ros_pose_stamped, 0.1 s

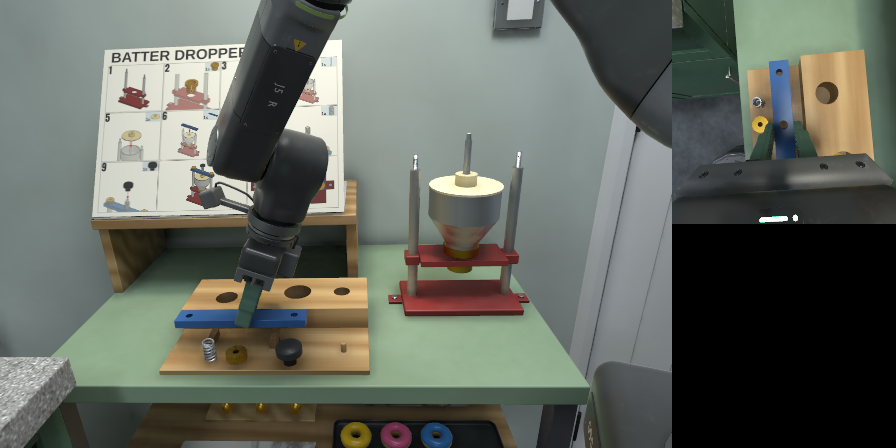R 583 -174 60, 33 13 -94, 35 -94 0, 27. Camera 246 261 392, 38 -85 -36, -92 -40 -4
pose: {position: {x: 0.5833, y: -0.1743, z: 0.0603}, orientation: {x: -0.968, y: -0.177, z: -0.177, w: 0.035}}
gripper: {position: 0.0275}

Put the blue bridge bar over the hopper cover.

pose: {position: {x: 0.5720, y: -0.1849, z: 0.1076}, orientation: {x: -0.967, y: -0.176, z: -0.178, w: 0.034}}
gripper: {position: 0.0000}
